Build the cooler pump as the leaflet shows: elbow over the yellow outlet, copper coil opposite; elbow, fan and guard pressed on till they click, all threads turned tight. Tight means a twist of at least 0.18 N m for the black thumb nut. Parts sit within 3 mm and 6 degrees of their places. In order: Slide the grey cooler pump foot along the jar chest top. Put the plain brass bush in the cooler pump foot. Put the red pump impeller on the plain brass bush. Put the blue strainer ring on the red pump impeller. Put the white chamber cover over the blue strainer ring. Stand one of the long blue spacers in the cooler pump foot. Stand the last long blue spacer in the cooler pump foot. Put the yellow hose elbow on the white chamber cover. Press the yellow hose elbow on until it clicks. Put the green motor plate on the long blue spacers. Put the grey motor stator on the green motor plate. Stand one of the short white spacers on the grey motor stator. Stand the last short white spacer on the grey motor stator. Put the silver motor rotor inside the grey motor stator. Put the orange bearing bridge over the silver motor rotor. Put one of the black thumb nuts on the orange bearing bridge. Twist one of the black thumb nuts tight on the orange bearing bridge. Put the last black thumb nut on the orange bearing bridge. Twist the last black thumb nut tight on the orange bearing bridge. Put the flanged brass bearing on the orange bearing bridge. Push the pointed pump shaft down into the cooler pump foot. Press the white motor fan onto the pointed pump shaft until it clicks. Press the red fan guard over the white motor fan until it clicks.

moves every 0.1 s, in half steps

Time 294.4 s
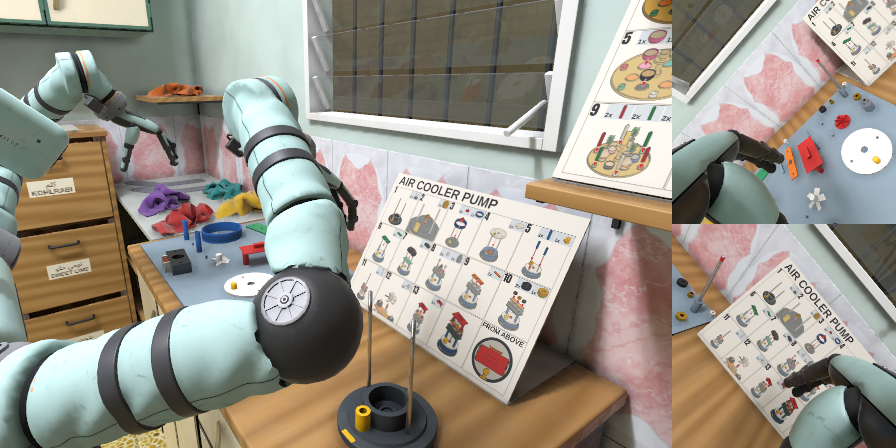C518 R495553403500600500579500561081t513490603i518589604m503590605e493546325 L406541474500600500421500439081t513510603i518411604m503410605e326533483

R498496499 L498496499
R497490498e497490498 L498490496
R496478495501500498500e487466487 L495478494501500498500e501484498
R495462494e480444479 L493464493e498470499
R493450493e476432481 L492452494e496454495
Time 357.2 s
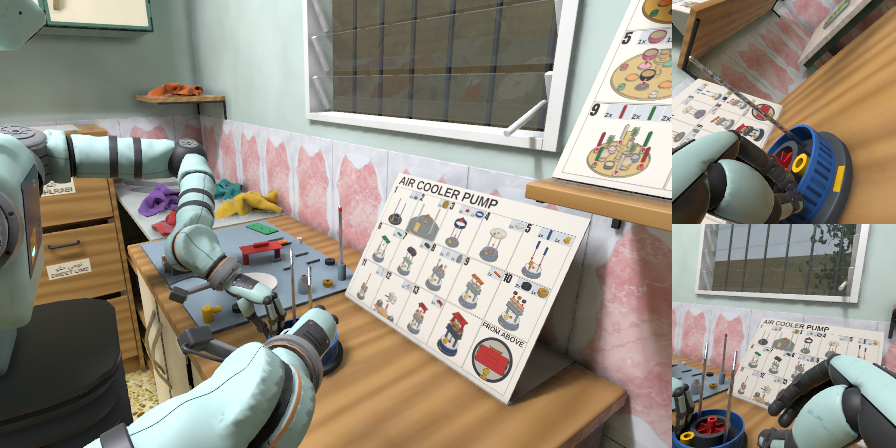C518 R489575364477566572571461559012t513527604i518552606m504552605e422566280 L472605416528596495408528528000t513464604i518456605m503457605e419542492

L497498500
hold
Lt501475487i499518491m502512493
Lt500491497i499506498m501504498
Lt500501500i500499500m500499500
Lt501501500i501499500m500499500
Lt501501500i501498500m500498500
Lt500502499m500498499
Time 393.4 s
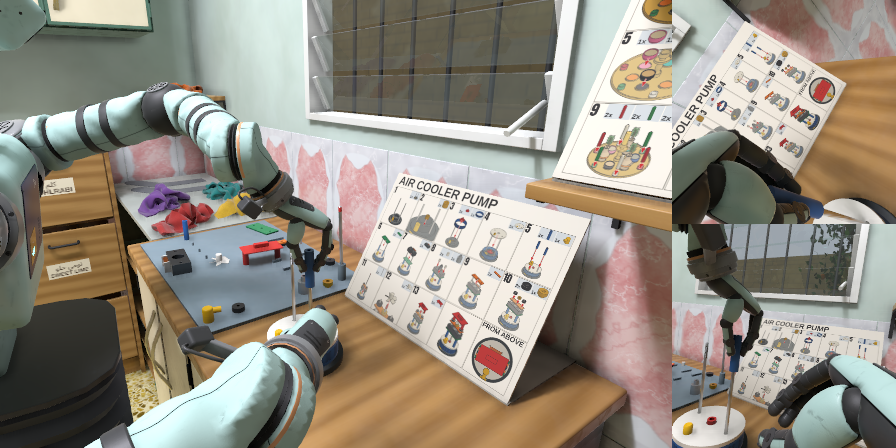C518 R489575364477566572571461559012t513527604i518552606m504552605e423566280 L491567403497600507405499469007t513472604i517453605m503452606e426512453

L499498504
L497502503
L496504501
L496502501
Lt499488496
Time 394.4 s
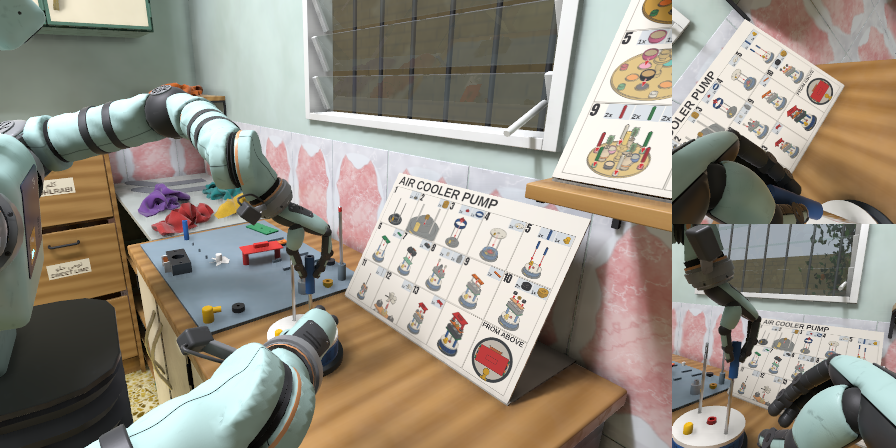C518 R489575364477566572571461559012t513527604i518552606m504552605e423566280 L491571403499600501405499469007t512471604i517453605m503452606e426514457

L494524506479500493500
L496524504479500493500t502487495
L496526504477500494500
L494526506477500494500
L494526506480500494500
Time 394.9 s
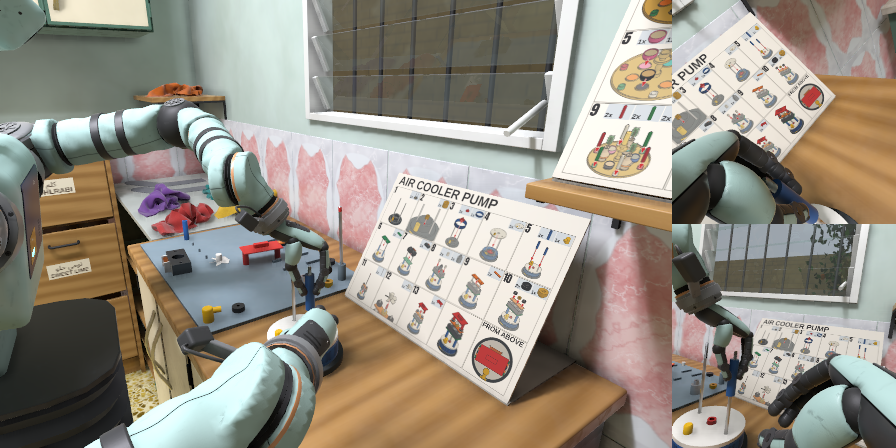C518 R489575364477566572571461559012t513527604i518552606m504552605e423566280 L491578404505598481405499469006t513471604i518453605m503453605e427520467

L496528504483500494500
L496530504486500494500
L496538504492500497500
L496544501
L497544500
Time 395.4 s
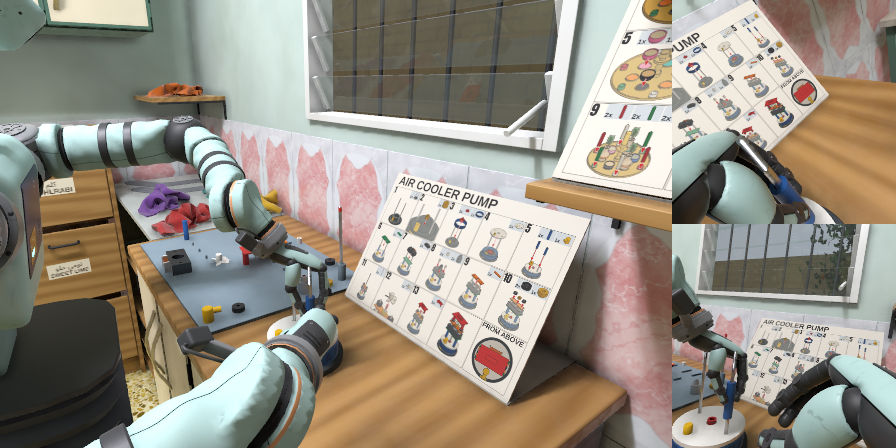C518 R489575364477566572571461559012t513527604i518552606m504552605e422566280 L491589404508595471405499469006t514471604i518453605m503453605e427529472

L496538501
L496522501t499487496i499509497
hold
hold
hold
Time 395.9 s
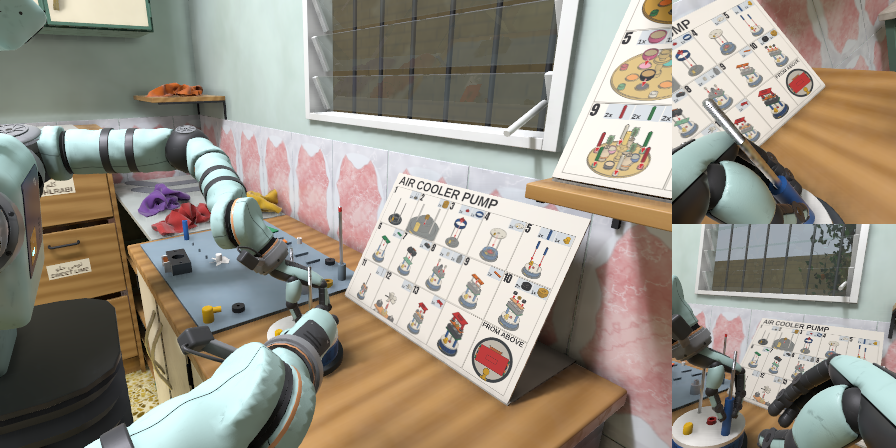C518 R489575364477566572571461559012t513527604i518552606m504552605e422566280 L491594404509595471405499469006t513471604i518453606m503452605e427533471

Lt500490497i500507497m501504498
L497498503t500497499i500502499m500502499
Lt500501500i500499500m500499500
Lt500501500i499499500
Lt500502500i499498500m500498500
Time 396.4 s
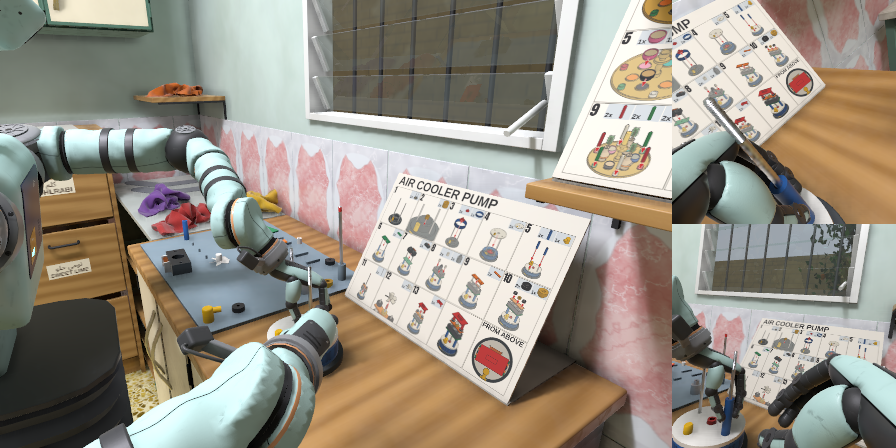C518 R489575364477566572571461559012t513527604i518552606m504552605e422566280 L491594404508595471405499469009t513473604i518451606m503452605e427533471

Lt500502500i500498500m500497500
Lt500506500i500493500m500492500
L497496500t500508500i500490499m500491500
Lt500505500i500493499
hold
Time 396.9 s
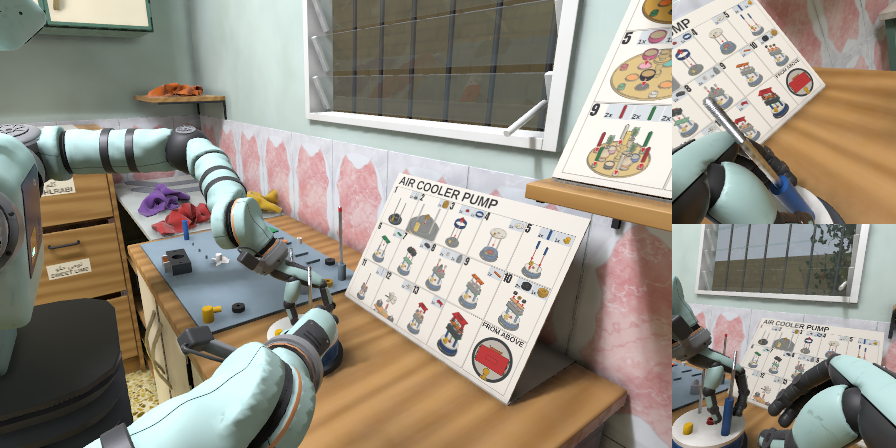C518 R489575364477566572571461559012t513527604i518552606m504552605e422566280 L491595404508595471405499469025t513480604i518442605m503442605e427533471

Li500499500m501499500
hold
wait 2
R497496500 L497468500
R496496499 L497438500
L496416501
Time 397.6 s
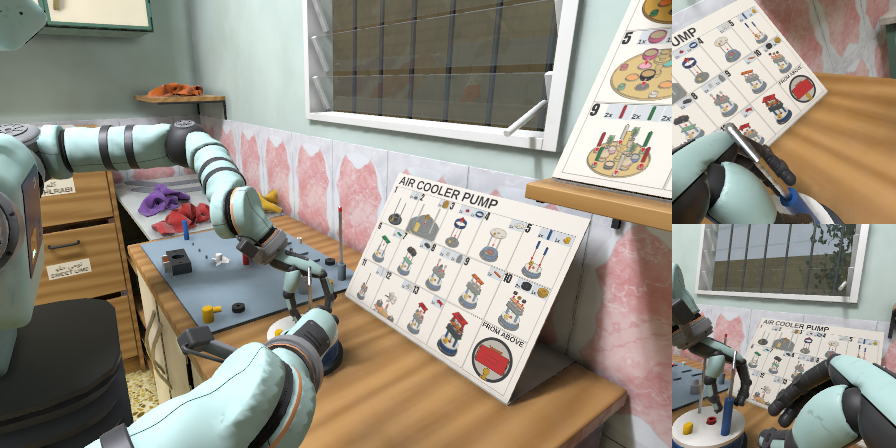C518 R489575364477566572571461559012t513527604i518552606m504552605e422566280 L491588404509595471405499469027t513480604i518441605m504441605e427529472

L496400504e493438504
L491396517e487436515
L486404528500498500500t500501500m500499500e483440522
L478430544501490501500
L473458555503480503500
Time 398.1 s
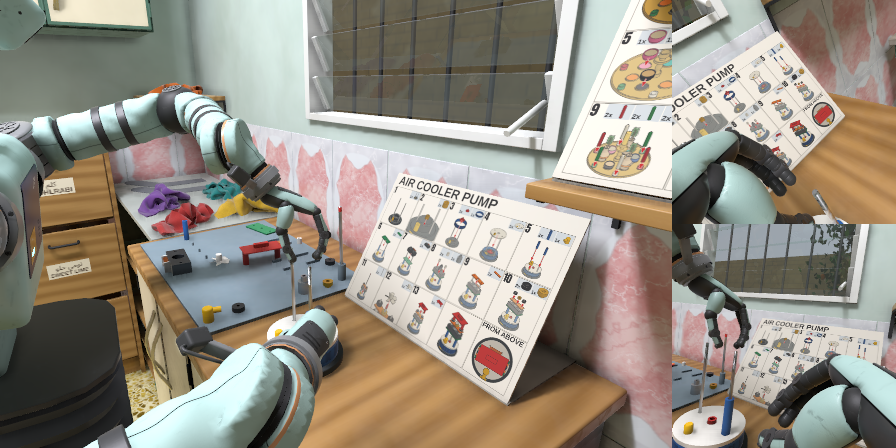C518 R489575363477566572571461559012t513527604i518552606m504552605e422566280 L488564410510595472406499466027t513481604i518441605m504441605e422513478

L467484569503470503500
L461500583504466504500
L458508591506466506500
L457514596504468507500
L454516596503468506500
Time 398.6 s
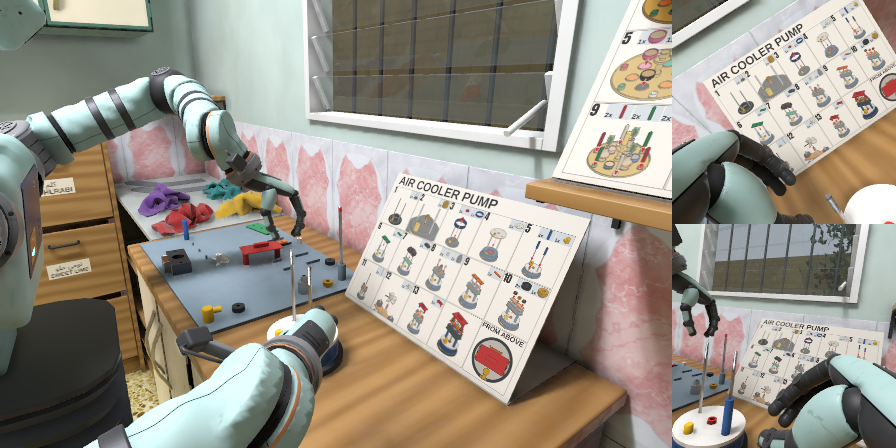C518 R489575363477566572571461559012t513527604i518552606m504552605e422566280 L478564432514597478420498440028t513481604i518441605m504440605e414505490

L455514597504466504500
R497496500 L455514597506466506500
L454514596506468506500
L451516593506468506500
L449516594506466506500
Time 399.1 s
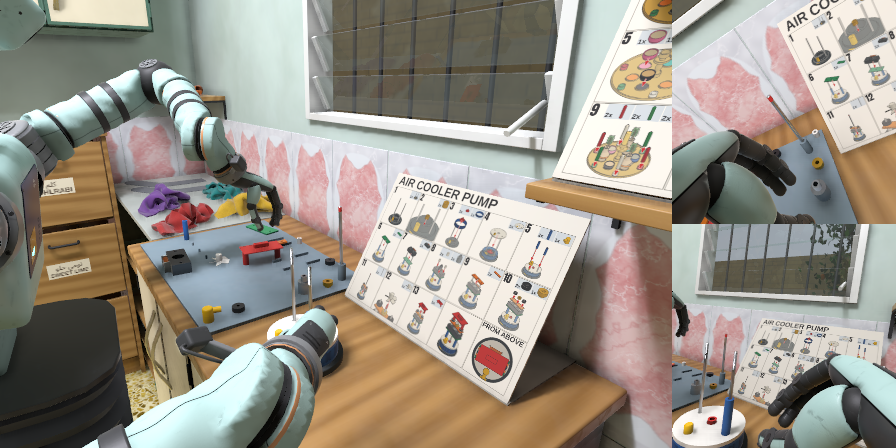C518 R489575363477566572571461559012t513527604i518552606m504552605e422566280 L466568458516598486442497419028t513481604i518441605m504440605e403500502

L449514594506468506500
L447514591506468506500
L444514591506468506500
L442514590504468504500
L442516590503466506500
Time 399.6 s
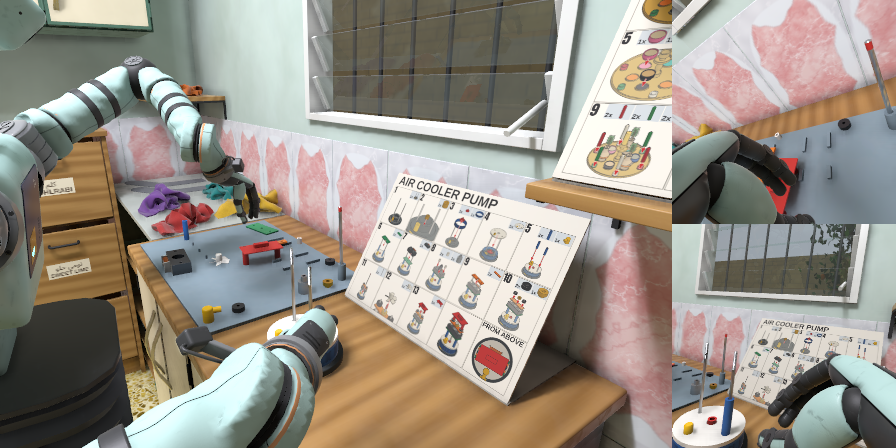C518 R489575363477566572571461559012t513527604i518552606m504552605e422566280 L452572483515599494469499405028t513481604i518441605m504440605e390498512

L440516590501468507500
L438514588501468507500
L435514586500468506500
L433514586500468506500
L433514586500468506500e443504519
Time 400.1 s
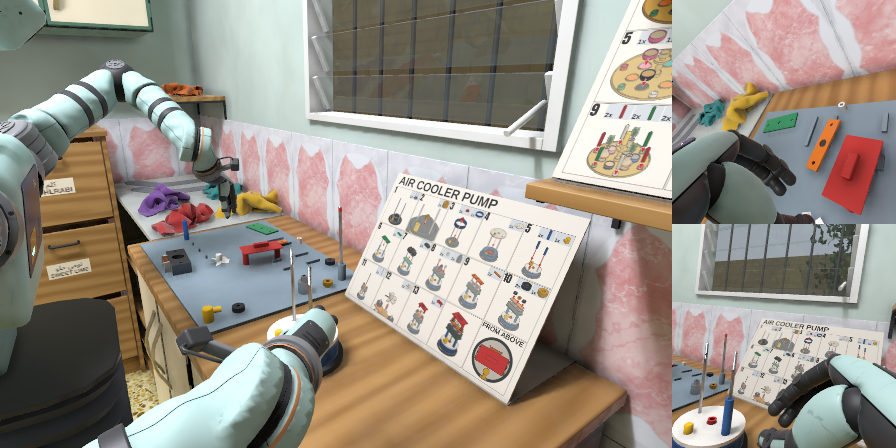C518 R489575363477566572571461559012t513527604i518552606m504552605e422566280 L436576507511599497498498400028t513481604i518441605m504440605e373500521

L433514583500470506500
L430514580501470507500
L428514581501470507500
L428514581500470506500
L427514580500470506500
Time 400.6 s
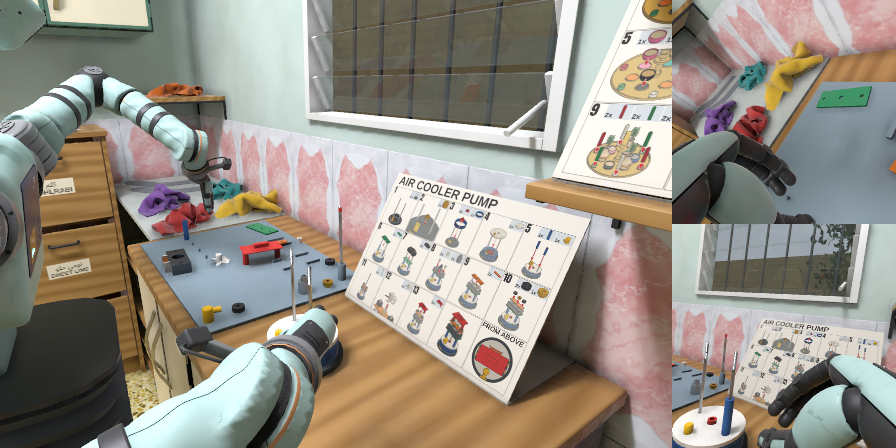C518 R489575363477566572571461559012t513527604i518552606m504552605e422566280 L417581529507600499527497404028t513481604i518441605m504440605e356504525

L430514580500470506500
L430514580500470506500
L428512578501470507500
L430512577501470507500
L433514574501472504500
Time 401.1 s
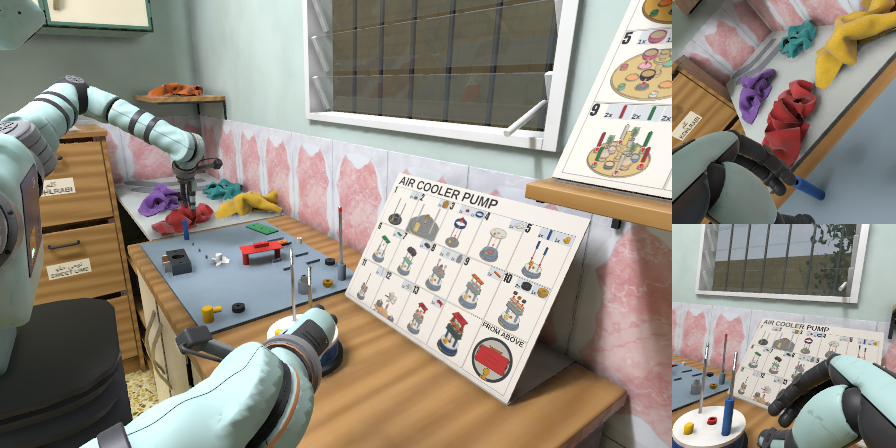C518 R489575364477566572571461559012t513527604i518552606m504552605e422566280 L398585551502600499553498415028t513481604i518441605m504440605e343509526

L450522555501480504500
L471528531501488501500
L487518513501494501500
hold
L499498499
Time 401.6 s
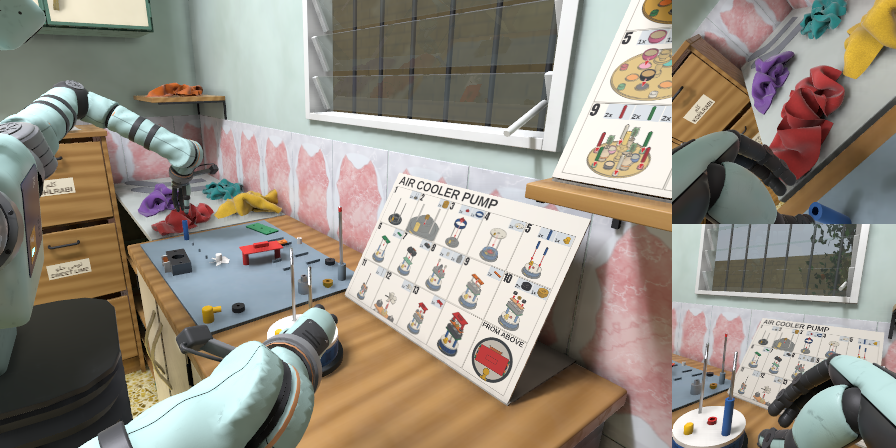C518 R489575364477566572571461559012t513527604i518552606m504552605e422566280 L391590560500600499562500422028t513481604i518441605m504440605e341511527

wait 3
L499498499
hold
hold
L497516497
L497534497
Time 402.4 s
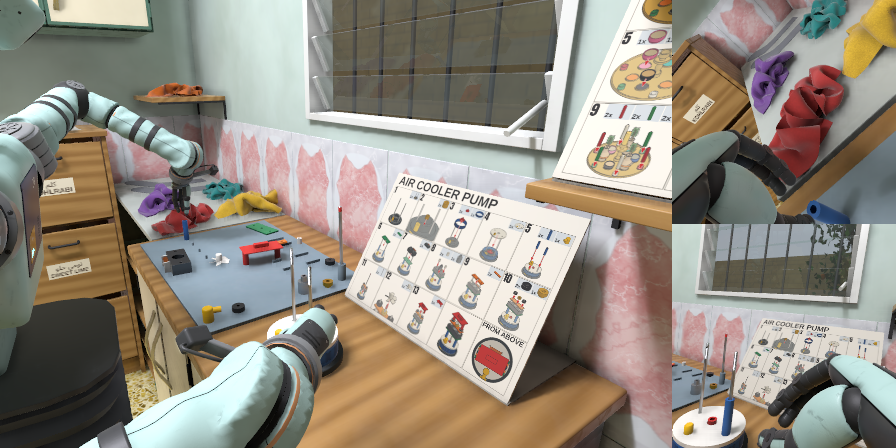C518 R489575364477566572571461559012t513527604i518552606m504552605e422566280 L391591560500600500562500422028t513481604i518441605m504440605e342511527

L499540499
L499542501501500499500
L497540500
L497536500
L499520499e504514504
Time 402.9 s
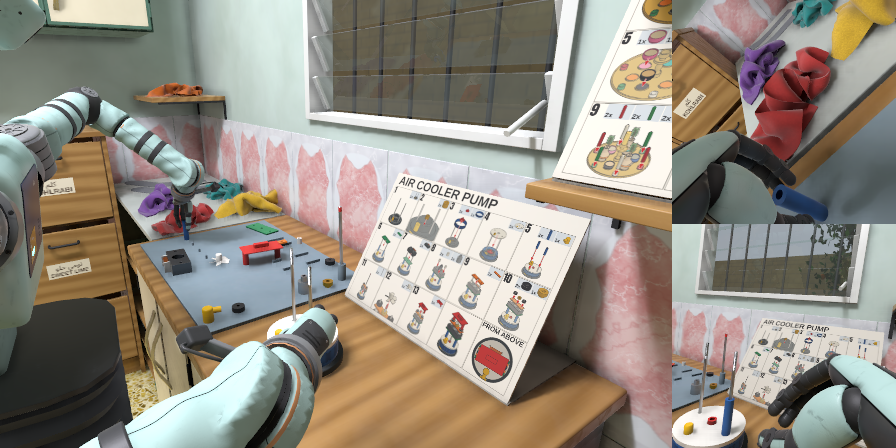C518 R489575364477566572571461559012t513527604i518552606m504552605e422566280 L391604560500600500562500422028t513481604i518441605m504440605e348515528

hold
hold
Lt500498500i500501500m500503500
Lt500495500i500504500m500505500
hold
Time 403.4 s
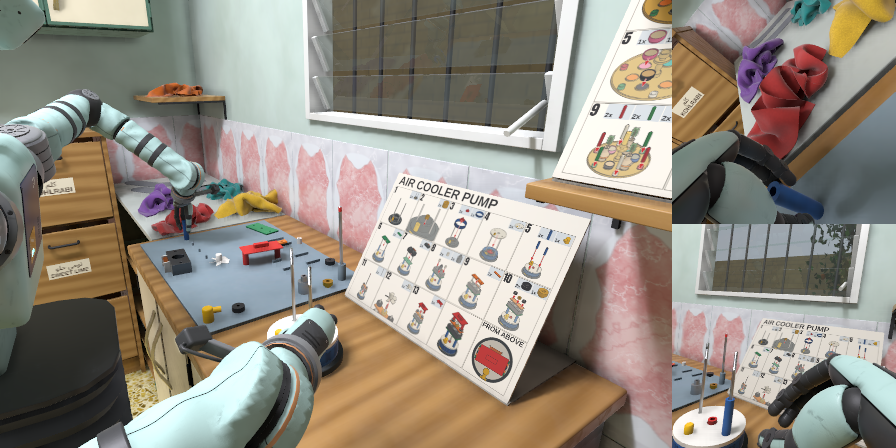C518 R489575364477566572571461559012t513527604i518552606m504552605e422566280 L391604560500600500562500421024t513479604i518442605m504443605e347516529

Lt500496500i500504500m500505500
L497498500t500496500i500504500m500505500
Li500504500m500505500
Lt500497500i500504500m500505500
Lt500496500i500504500m500505500
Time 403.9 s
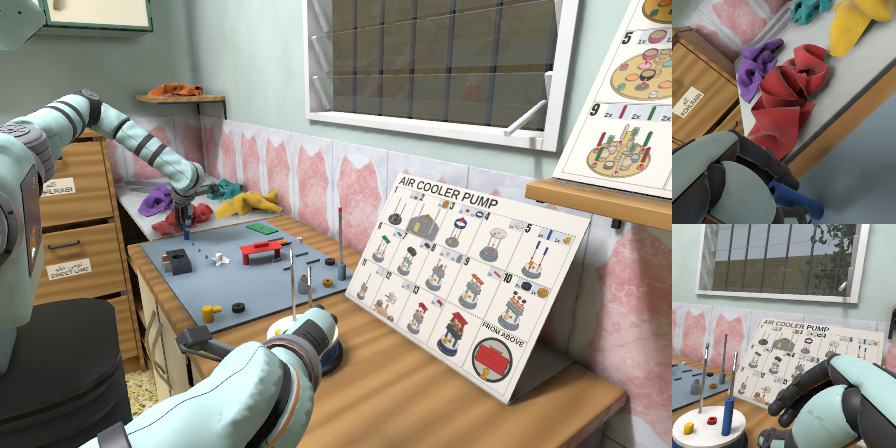C518 R489575364477566572571461559012t513527604i518552606m504552605e422566280 L390605560500600500562500422012t513474604i518448605m504450605e347516529

Li500504500m500505500
Lt500501500i500504500m500501500
Lt500497499i500501500m500501499
Lt500491497i500503498m500503498
Lt501485495i500506497m500504497
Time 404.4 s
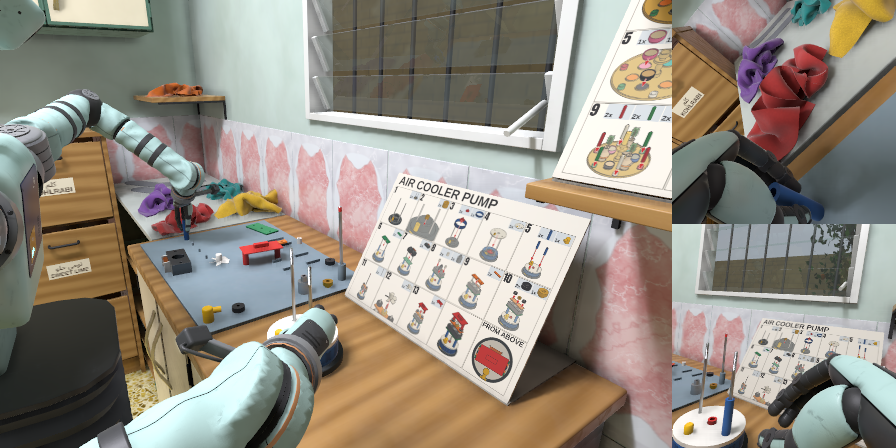C518 R489575364477566572571461559012t513527604i518552606m504552605e422566280 L390605560500600500562500422009t513473604i518451605m504452605e347516529

Lt501488496m500504498
hold
Lt501492498i499504499
hold
Li499505498
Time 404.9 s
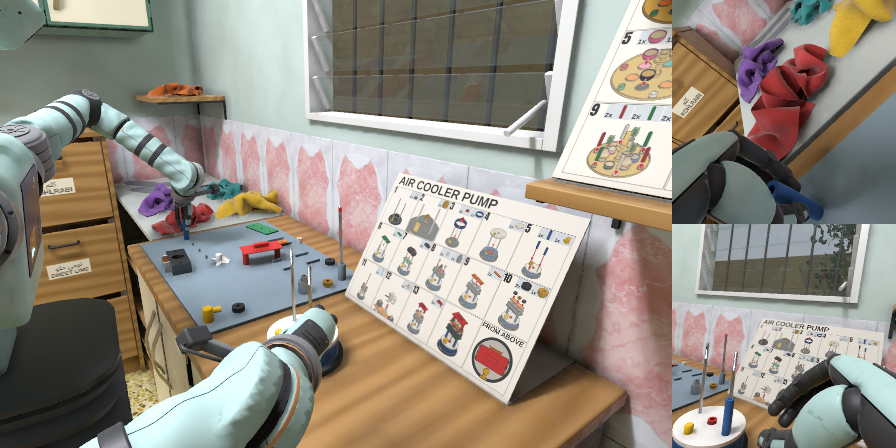C518 R489575364477566572571461559012t513527604i518552606m504552605e422566280 L390605560500600500562500422007t513471604i518451605m503452605e347516529

hold
L500494497
L506472492
L513452485500504500500
L529456466500514500500
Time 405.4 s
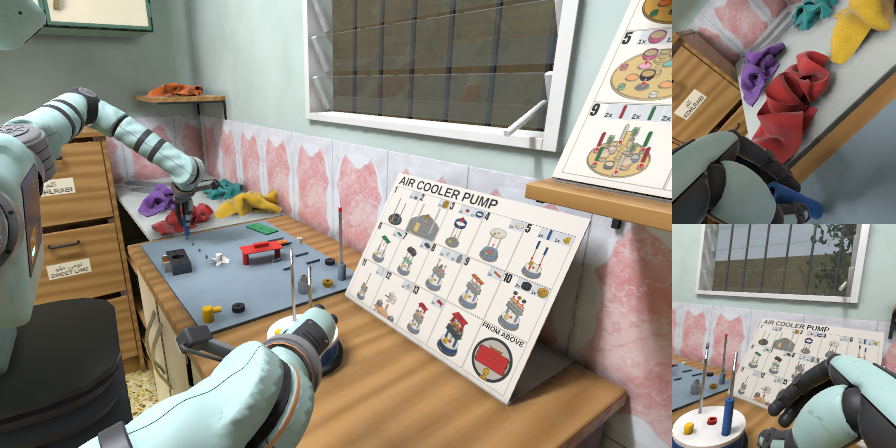C518 R489575364477566572571461559012t513527604i518552606m504552605e422566280 L392599558500600500561500421007t513472604i518451605m503453605e345514528

L544468451500524500500t501490497i500506498
L560472438500530500500t501489497
L566472430500532500500t501488496i499507498
L567472429499532499500m500504498
L567472429497532500500t501488496i499508497m500505498e554478492
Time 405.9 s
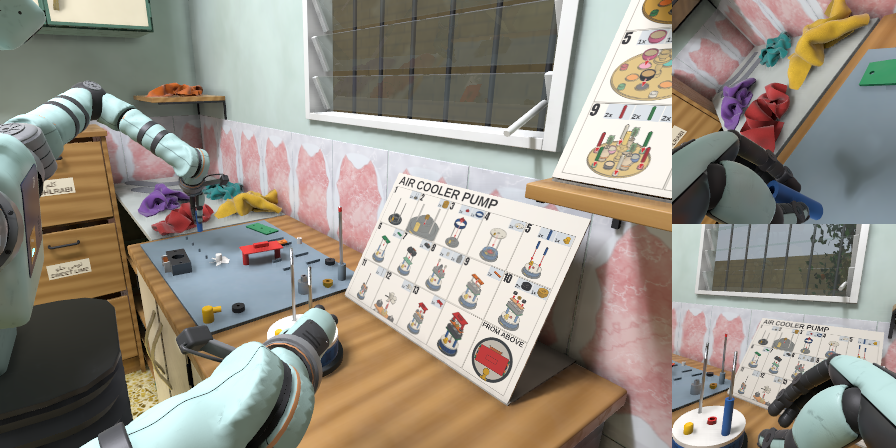C518 R489575364477566572571461559012t513527604i518552606m504552605e422566280 L408592541501600501537500407006t513471604i518451605m503453605e353511528

L567472426499532501500e558478491
L567470426500532500500t500490497i500507498
L567472429499532499500t500492497i500506498m501504499
L566472427499532499500t500490497i499507498
L563470427499532499500t501489496i499508497
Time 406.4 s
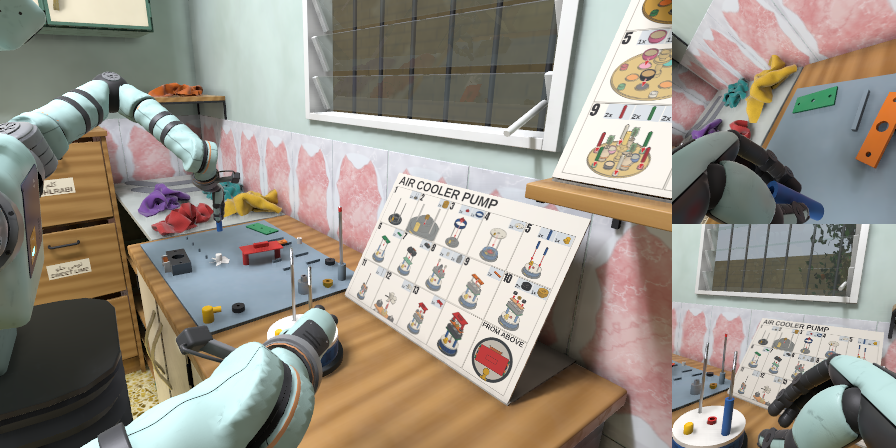C518 R489575364477566572571461559012t513527604i518552606m504552605e422566280 L428584521500600500507500400007t513471604i518451605m503453606e369506524

L562470426500532500500t501488496m500505498
L559472423500532500500
L557472421499532499500
L556470420499532499500
L553470420499532499500
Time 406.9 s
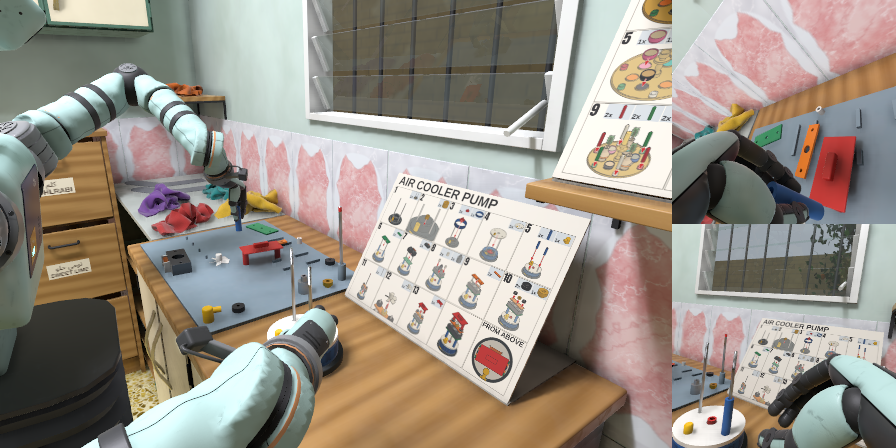C518 R489575363477566572571461559012t513527604i518552606m504552605e422566280 L445577499500600501476501403006t513471604i518452605m503453606e385502516

L550470417499534499500
L549470416499534499500
L546470416499534499500
L545470414500534500500
L542470414500534500500
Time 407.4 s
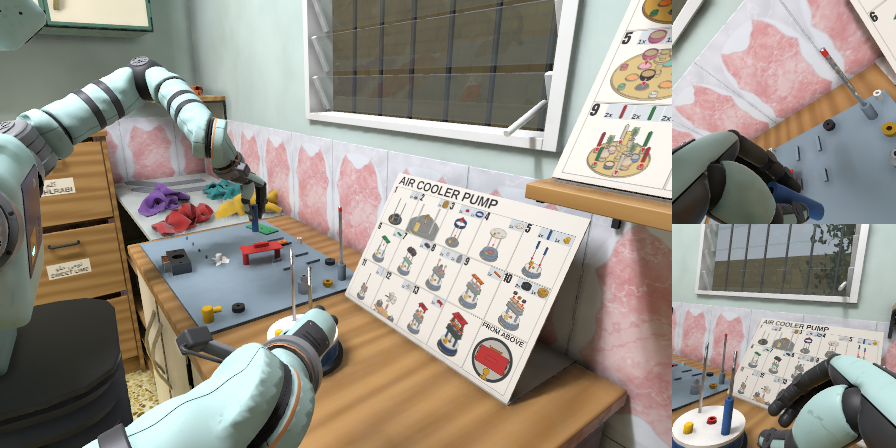C518 R489575363477566572571461559012t513527604i518552606m504552605e422566280 L459569475500600501447501415006t513471604i518452605m503453606e398499506

L541470413497534500500
L538470413499534499500
L536470411499534499500
L538470410499534499500
L536470411499534499500
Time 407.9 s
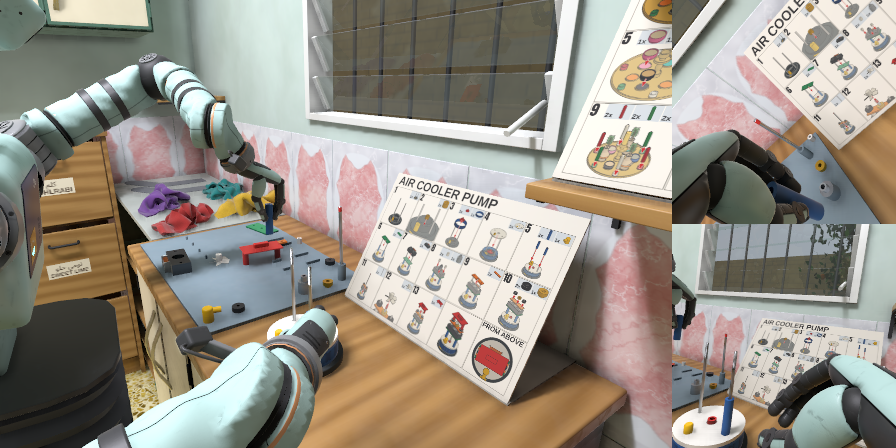C518 R489575363477566572571461559012t513527604i518552606m504552605e422566280 L470562450499600501422500437006t513471604i518452605m503453606e409498493

L536470411497534497500e536516457
L536470411497534497500e534518455
L533470417499532499500e533520454
L529476424499530499500
L520496449499522499500
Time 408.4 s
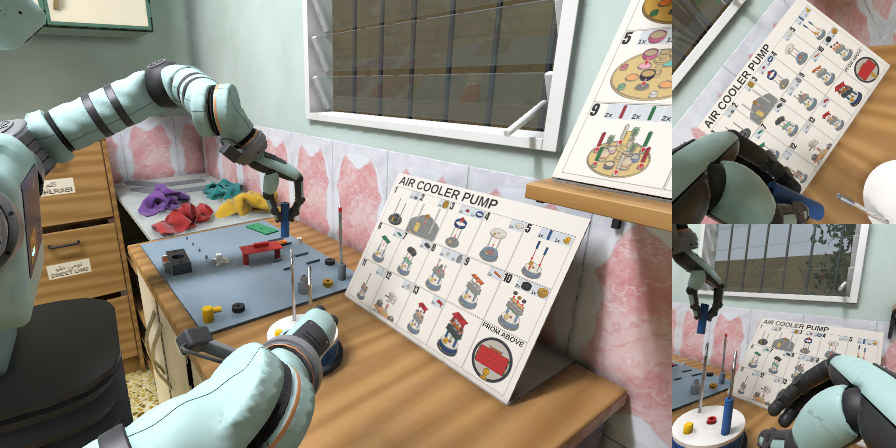C518 R489575363477566572571461559012t513527604i518552606m504552605e422566280 L480555426499600501407499464006t513471604i518452605m503453606e418502480

L510512473
L503510492t501490497i499506498
Lt501492498i500505498m501504498
L497498503499502499500
Li500505498
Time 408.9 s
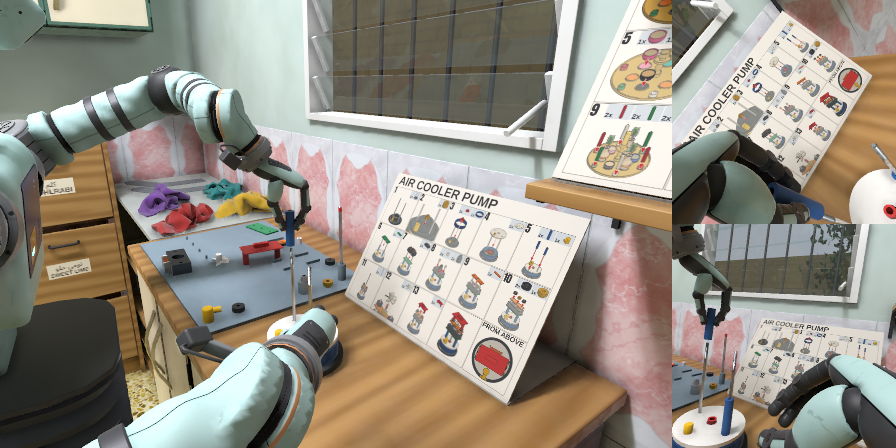C518 R489575363477566572571461559012t513527604i518552606m504552605e422566280 L482557422499600500405499468007t513472604i518452605m503453605e420505478

Lm500503498
hold
hold
hold
L496496504
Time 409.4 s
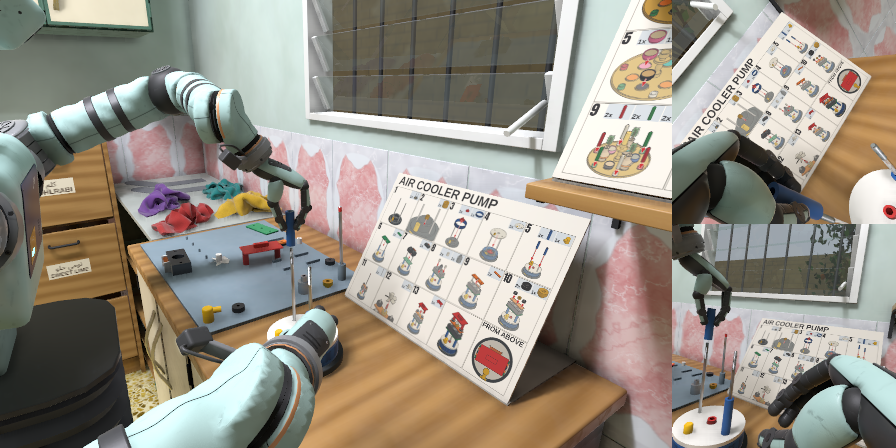C518 R489575363477566572571461559012t513527604i518552606m504552605e422566280 L482557422500600500405500469007t513472604i518452605m503453605e420505478

hold
hold
hold
L496504501501500499500
L497510503
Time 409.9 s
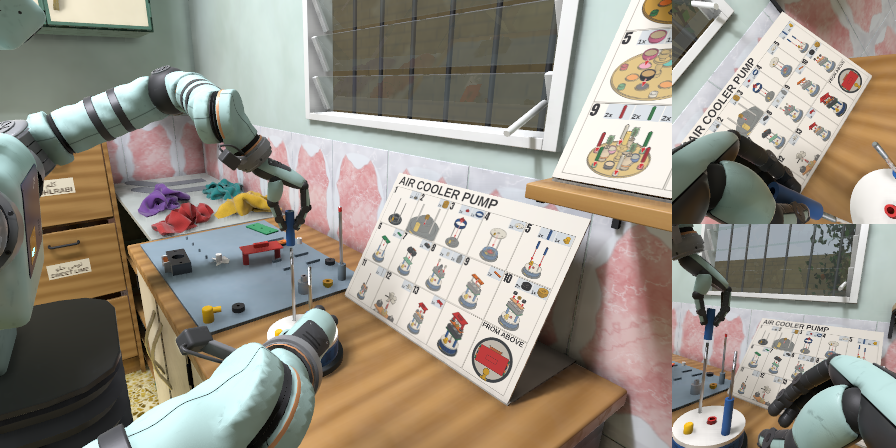C518 R489575363477566572571461559012t513527604i518552606m504552605e422566280 L482558423500600500405500469007t513472604i518452605m503453605e419505479

L497512503
L497512503
L497506503
hold
hold
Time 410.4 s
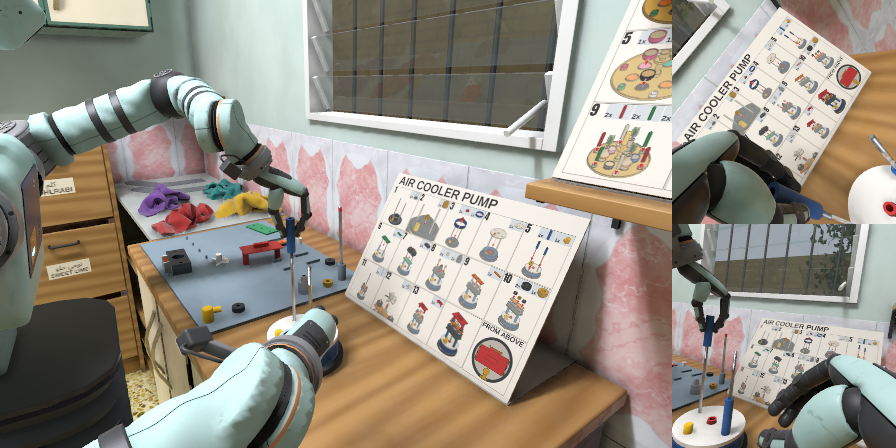C518 R489575363477566572571461559012t513527604i518552606m504552605e422566280 L482561423500600500405500469007t513472604i518452605m503453605e420506479

L497506500
L496516501
L496522501
L499522501t501490497
L499514501
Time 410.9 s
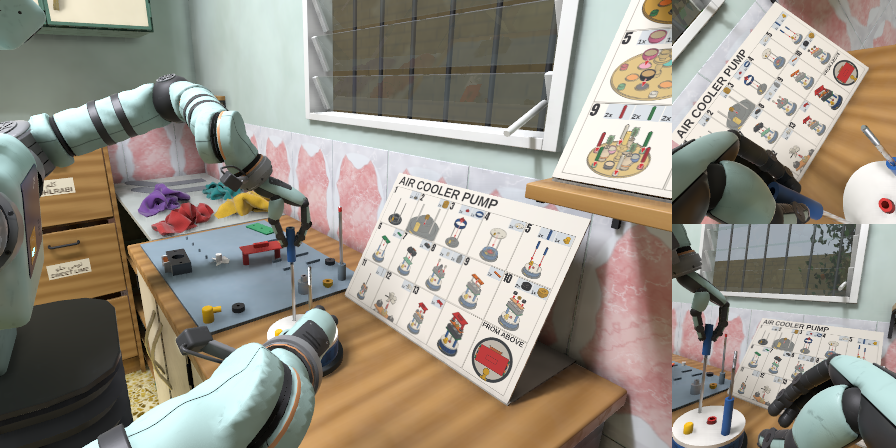C518 R489575363477566572571461559012t513527604i518552606m504552605e422566280 L482565423500600501405500469007t513472604i518452605m503453605e421509479

L497504503
L496500501
L494500503
L494498500
L496498499
